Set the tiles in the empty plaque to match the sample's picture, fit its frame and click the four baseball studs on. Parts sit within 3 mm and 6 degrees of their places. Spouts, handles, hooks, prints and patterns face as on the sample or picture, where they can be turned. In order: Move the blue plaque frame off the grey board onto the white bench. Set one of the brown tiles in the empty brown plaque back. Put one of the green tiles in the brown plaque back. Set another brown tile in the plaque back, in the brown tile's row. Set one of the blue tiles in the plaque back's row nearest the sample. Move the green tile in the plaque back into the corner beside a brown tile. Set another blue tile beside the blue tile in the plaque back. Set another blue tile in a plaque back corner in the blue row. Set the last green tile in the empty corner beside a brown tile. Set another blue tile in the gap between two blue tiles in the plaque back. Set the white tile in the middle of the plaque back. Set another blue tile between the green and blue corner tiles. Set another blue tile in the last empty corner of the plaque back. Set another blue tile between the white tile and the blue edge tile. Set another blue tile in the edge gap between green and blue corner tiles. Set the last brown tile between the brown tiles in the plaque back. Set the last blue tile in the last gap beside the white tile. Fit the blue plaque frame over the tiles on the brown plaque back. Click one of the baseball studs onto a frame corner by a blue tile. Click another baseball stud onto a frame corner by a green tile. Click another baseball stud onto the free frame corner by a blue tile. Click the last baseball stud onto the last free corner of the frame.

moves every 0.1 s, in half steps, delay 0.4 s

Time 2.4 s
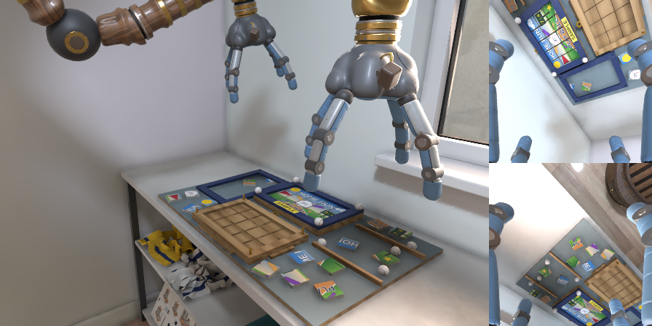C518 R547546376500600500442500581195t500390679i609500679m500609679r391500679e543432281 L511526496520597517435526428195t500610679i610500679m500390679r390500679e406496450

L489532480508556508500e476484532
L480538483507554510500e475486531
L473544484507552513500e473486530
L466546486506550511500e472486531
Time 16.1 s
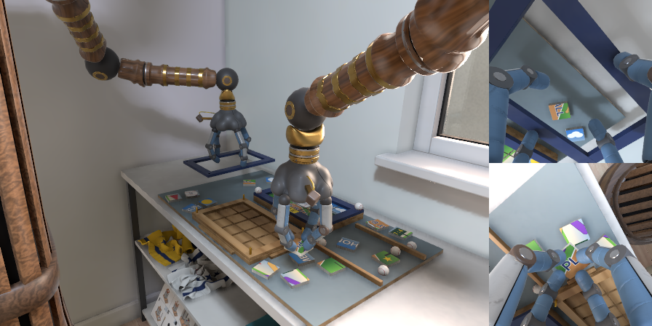C518 R529600417500600501424499565027t500478679i525500680m500524679r476500680e562479331 L484599564502600501443501582161t500589678i552500676m500409678r447500677e381514545

R430502578500442500500e494496633 L467558547
R430506575501442501500e484494631 L483550523
R435510573501440501500 L493534504
R436516572501436501500 L499516496
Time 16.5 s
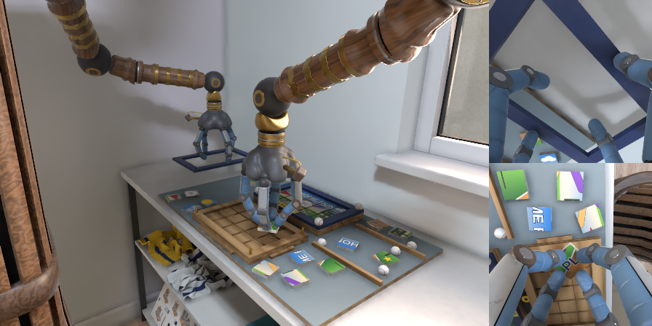C518 R514597435500600500403500524027t500478679i525500680m500524679r476500680e566478359 L470604585500600499442501582161t500589678i552500676m500409678r447500677e375511547

R438522568500438500500
R446530559501452499500 L500496497
R456536547503470500500
R472536528501486501500
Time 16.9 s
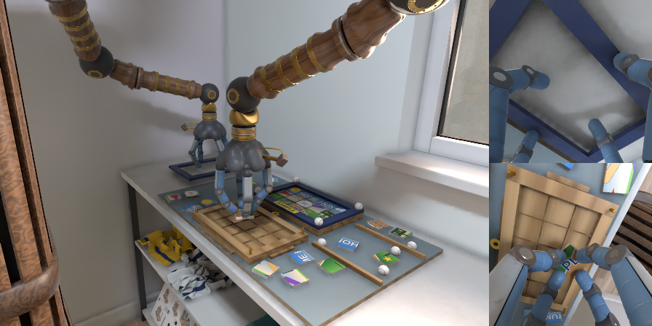C518 R499599453500600500403500478027t500478679i525500680m500524679r476500680e563477389 L465616593500600499442501582161t500589678i552500676m500409678r447500677e377513545

R489530511501496501500
R499516501
hold
hold
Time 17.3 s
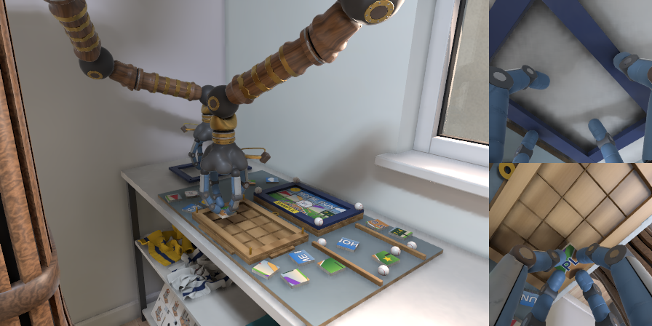C518 R487606467500600500418500443027t500478679i525500680m500524679r476500680e554480410 L465617593500600500442500582161t500589678i552500676m500409678r447500677e377513545

hold
hold
hold
hold
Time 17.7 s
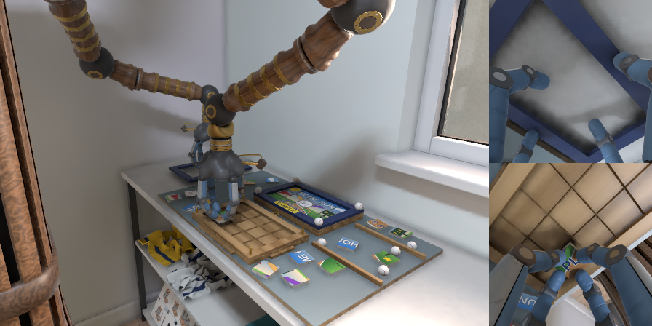C518 R485610469500600500419500442027t500478679i525500680m500524679r476500680e552483412 L465616593500600500442500582161t500589678i552500676m500409678r447500677e377513545

R501500496 L501496496
hold
L500496497
hold
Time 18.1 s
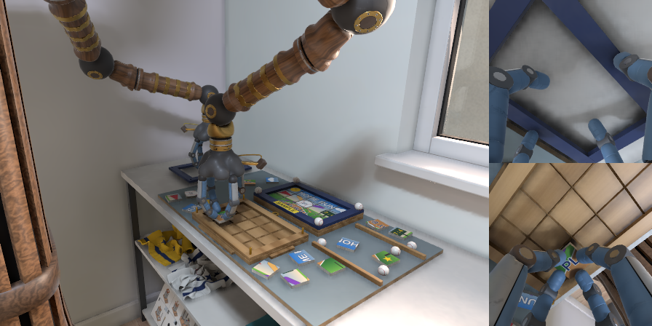C518 R485610469500600500419500442027t500478679i525500680m500524679r476500680e552483412 L465616593500600500442500582161t500589678i552500676m500409678r447500677e377513545

hold
R497502497501496499500 L499502496
R496508496500494497500 L499506496
R496512496 L499508496
R499510499 L499508499
R500506497t500510494i482500490m500483490r518500490 L500504497
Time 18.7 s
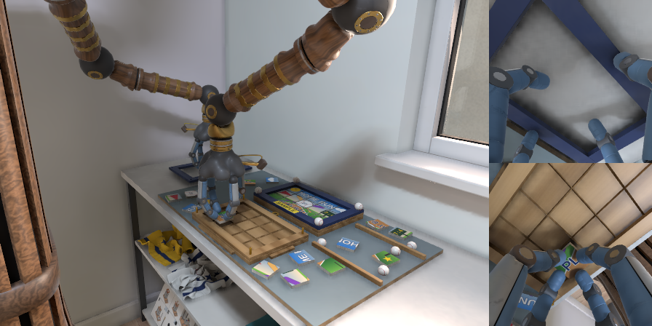C518 R485610468500600500419500442027t500478679i525500680m500524679r476500680e552483412 L465616593500600500442500582161t500589678i552500676m500409678r447500677e377513545

R500502497t500500498i495500496m500496496r505500496 L500500497t500482502i501500501r499500501
Rt500494500i504500499m500504499r496500499 Lt500488502i511500503m500524501r489500503
R500496497t500493500i505500499m500506500r495501499 Lt500500502i531500504m500506502r470500504
R500490497t500493501i505501500m500507501r494501500 Lt500507501i541500502m500493501r459500502
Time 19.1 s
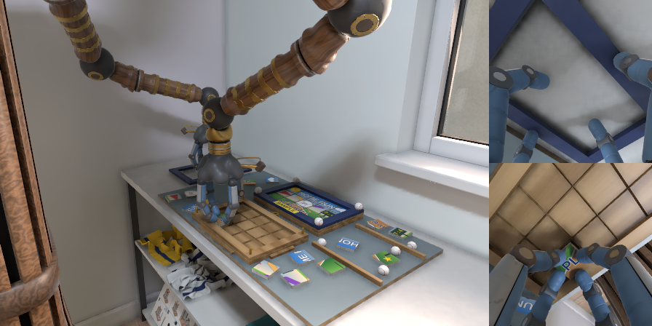C518 R485613468501600500420501440027t500478679i525500680m500524679r476500680e550484413 L465619593500600500442500582161t500589678i552500676m500409678r447500677e378514545

R500484497m500504501 L500494497t500508500i536500499m500490500r465500499e507492507
R504474493500502500500t500498500i503500500m500503500r497500500 L499486496t500512499i521500498m500487499
R514462486500508500500t500499500i502500500e520472486 L500474497t500493499i499500498m500500499r500500498
R533454470501526499500e533472459 L501464496t500479499i489500499m500510499r510500499
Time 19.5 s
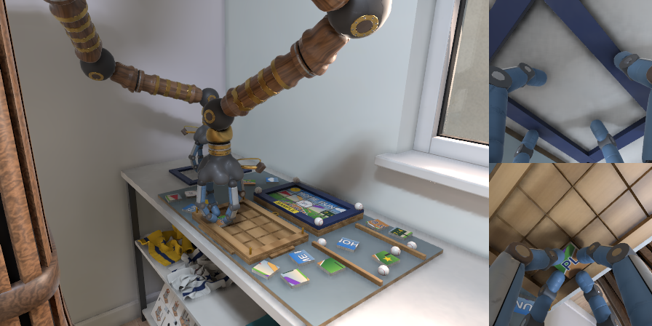C518 R485613468501600500420501440033t500473678i527500678m500526678r474500678e550484413 L465619593500600500442500582161t500591679i563500680m500410679r436500680e378514544

R551454455503546497500e541482428 L504456490500496500500i489500500m500511500r511500500
R567460442504560499500e544492400 L517446477499486499500t500490499i489500500m500512500r512500500
R578468434504568499500e541498383 L531438466497476500500t500500501i487500500m500513500r512500500
R585478430503570497500e534502373 L547442451499464501500t500502500i488500500m500512500r512500500
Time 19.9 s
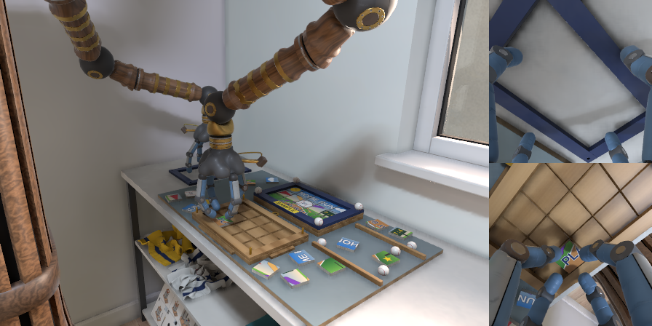C518 R486607467501600500418501442042t500469679i531500678m500531679r469500679e553480411 L465616592500600500442500582178t500599679i596500679m500401679r403500679e377513546

R588486427503568497500e524502371 L560452438500456500500t500499500i488500500m500512500r512500500
R588494427506564497500e515502373 L567466431500452500500t500494499i488500500m500512500r512500500
R588498427506564497500 L568478427499454501500t500492500i488500500m500512500r512500500
R588504427504564499500 L571490427500454500500t500491500i488500500m500512500r512500500
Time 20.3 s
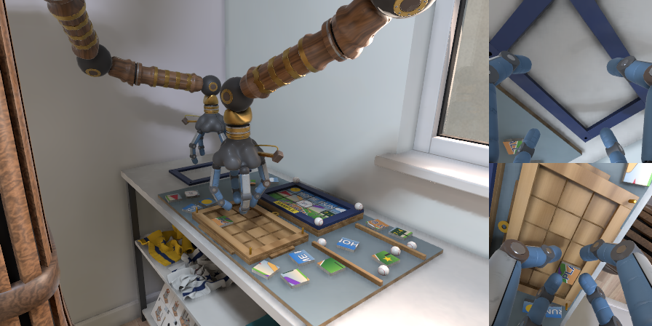C518 R501598456503600502402503482043t500469679i532500678m500531679r469500679e563478389 L469605588501600500434501575143t500579679i581500679m500416679r418500679e375511547

R588510427507564499500 L571502427500454500500t500490500i488500500m500512500r512500500
R585518430507568499500 L570514425499452499500t500488500i488500500m500512500r512500500e565528472
R581524434507568499500 L565522430499452499500t500488500i488500500m500512500r512500500
R568534444507554499500 L554534444501464499500t500488500i488500500m500512500r512500500
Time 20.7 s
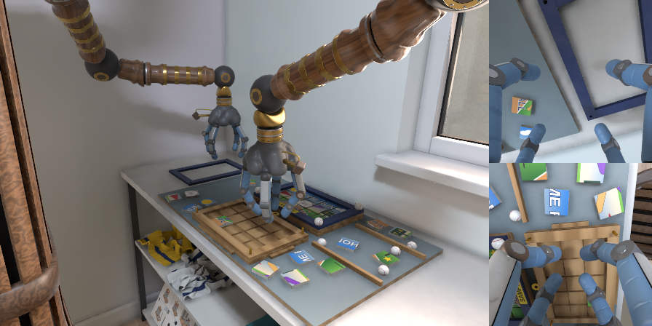C518 R521597440506600504406504533043t500469679i532500678m500531679r469500679e566478359 L483597574500600500412500547125t500575678i566500679m500431679r433500679e383516544

R555540454506536500500 L540544458501476499500t500488500i488500500m500512500r512500500
R531538472503518500500 L521540476t500488500i488500500m500512500r512500500
R514530489 L507532490t500488500i488500500m500512500r512500500
R503516497500500497500 L500518497499500499500t500488500i489500500m500512500r512500500
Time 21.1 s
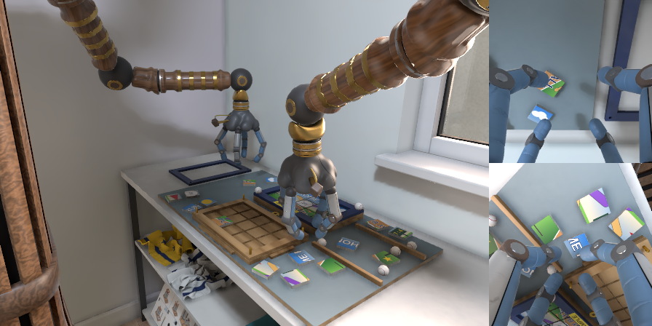C518 R540600425508600506435501576043t500469679i532500678m500531679r469500679e561483332 L499600558501600499401501512098t500562679i552500679m500445679r446500679e396522537

R497504500 Lt500488500i495500500m500505500r506500500
Lt500488500i496500500m500506500r505500500
Lt500498499i494500498m500506498r506500498
Lt500494497i486500494m500516494r514500494
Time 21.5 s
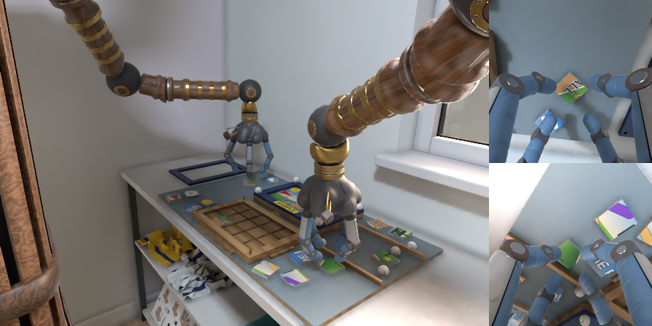C518 R549609418509599507449499586043t500469679i532500678m500531679r469500679e556488323 L505609552501600500400501501069t500547679i539500679m500459679r460500679e402526533

Lt500499500i499500500m500501500r501500500
L499498501t500494499i495500498m500505498r505500498
R499498501 L497498503t500490497i491500496m500509496r509500496
Lt500500501i505500502m500496502r495500502
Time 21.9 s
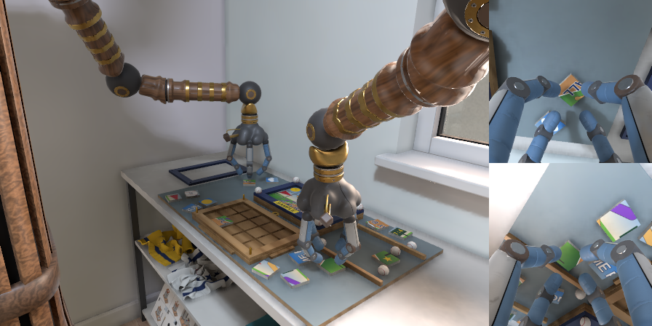C518 R549610418510599507449499586043t500469679i532500678m500531679r469500679e555488323 L505609552501600499400501501047t500534679i532500679m500467679r468500679e402526532

hold
R497498500
hold
R497508500
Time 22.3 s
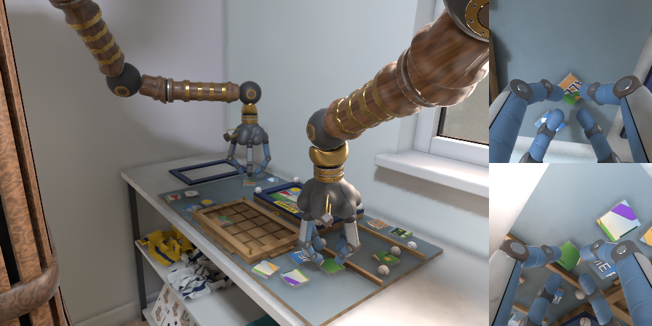C518 R549610418510599507449499586043t500469679i532500678m500531679r469500679e555488323 L505609552501600499400501501034t500528677i523500676m500475676r476500676e402526532

R496526499
R497534497
R496528499
R499518499t500505500i495500500m500495500r505500500
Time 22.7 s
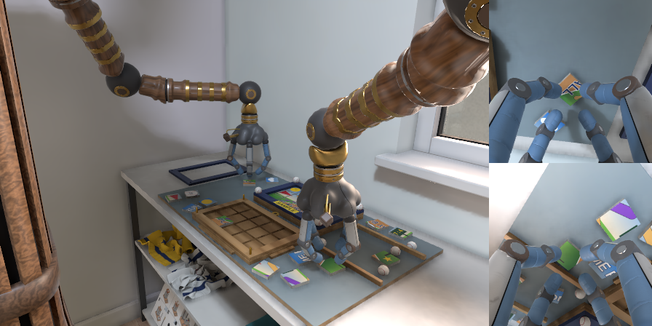C518 R549610418510599507449499586043t500469679i532500678m500531679r469500679e555488323 L505609552501600499400501501043t500531679i530500679m500469679r469500679e402526532

R499508499t500511500i490500500m500489500r510500500
Rt500508500i492500500m500492500r508500500
Rt500504498i494500497m500493497r507500497
Rt500506497i491500496m501488495r510500496 L499500499
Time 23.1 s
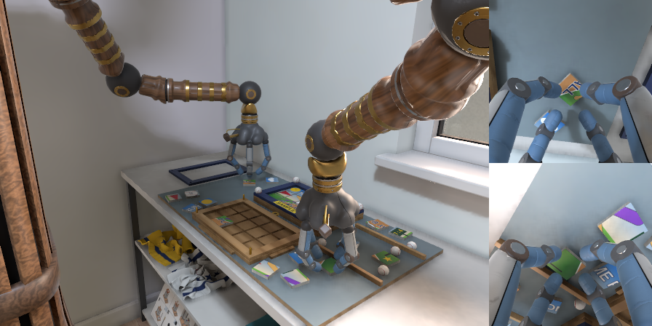C518 R548616418510599507449499586043t500469679i532500678m500531679r469500679e554492325 L505609552501600499400501501043t500532679i531500679m500469679r469500679e402526532

Rt500507497i491500496m501488495r510500496
Ri492500497m501488495r508500497
R499502499t500509496i494500497m501487493r506500497
Ri495500498m501485493r504500498
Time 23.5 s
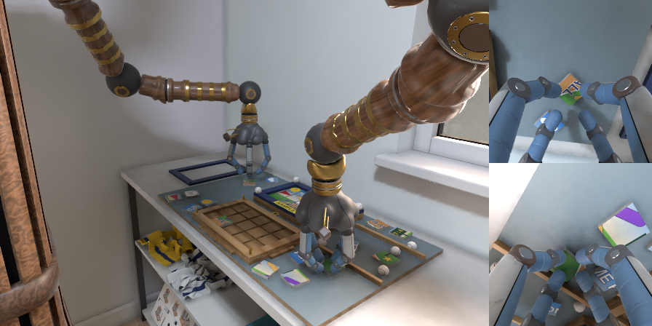C518 R548617418510599507449499586028t500478678i523500678m499525679r477500678e554492325 L505609552501600499400501501043t500532679i531500679m500469679r469500679e402526532

Rt500510495i496500498m501484492r504500498
Ri496500498m501483491r504500498
R497496500t500512494i496500498m501482491r504500498
R496482501m501481490r504500498
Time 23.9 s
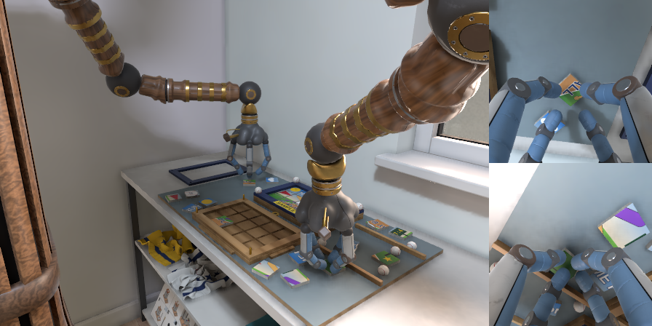C518 R548617418510599507449499586027t500478679i514500674m499524679r487500674e554492325 L505610552501600499400501501043t500532679i531500679m500469679r469500679e402526532

R489464508500496500500t500513493i496500498m501480489r504500498
R474448520499486499500t500514492i496500497m501479488r504500497e524468521
R456444535496470499500t500515492i495500497m501478488r505500497
R438446551492450500500t500516491i494500496m501477487r505500496
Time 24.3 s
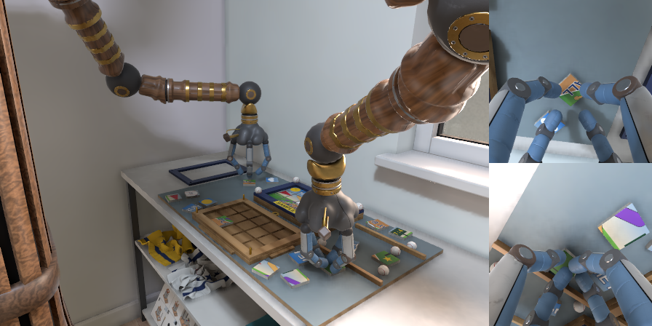C518 R548617418510599507449499586027t500477679i509500672m499524679r491500672e554492325 L505610552501600499400501501043t500532679i531500679m500469679r469500679e402526532

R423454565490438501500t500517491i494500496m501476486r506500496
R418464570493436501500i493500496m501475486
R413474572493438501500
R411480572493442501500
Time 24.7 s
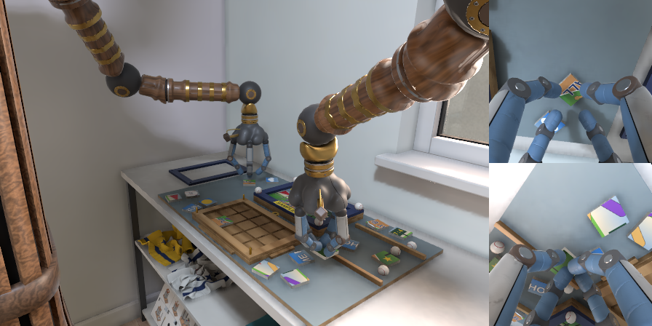C518 R543607422510599507439501579027t500477679i508500671m499524679r492500671e558486329 L505609552501600499400501501043t500532679i531500679m500469679r469500679e402526532

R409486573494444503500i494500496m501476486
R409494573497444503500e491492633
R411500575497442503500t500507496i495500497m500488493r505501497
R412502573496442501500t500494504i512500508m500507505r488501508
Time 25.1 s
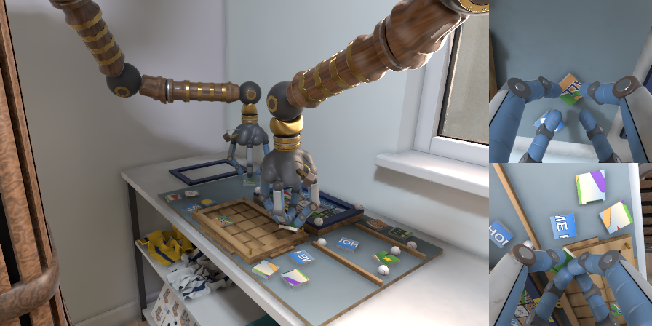C518 R525599437507600504409504541027t500477679i508500671m499524679r492500671e566480354 L505610552501600499400501501043t500532679i531500679m500469679r469500679e402526532

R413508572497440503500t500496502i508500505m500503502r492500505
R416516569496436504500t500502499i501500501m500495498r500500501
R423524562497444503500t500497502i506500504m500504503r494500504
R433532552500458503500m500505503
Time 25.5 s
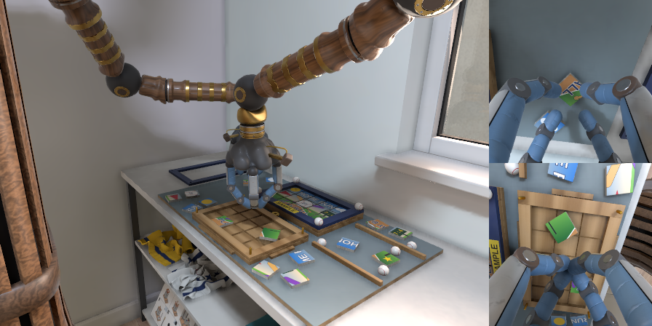C518 R505597454504600502400504498007t500486675i508500671m500513674r492500671e564478384 L505610552501600499400501501043t500532679i531500679m500469679r469500679e402527532

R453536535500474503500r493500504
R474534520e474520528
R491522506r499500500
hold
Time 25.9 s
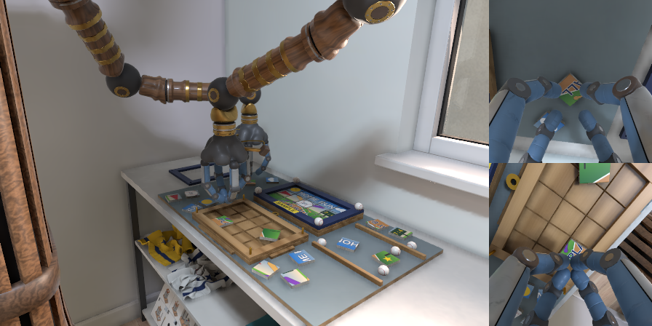C518 R487601470501600500412501453009t500485676i513500675m500513675r487500675e554479411 L505610553501600499400501501043t500532679i531500679m500469679r469500679e402527532

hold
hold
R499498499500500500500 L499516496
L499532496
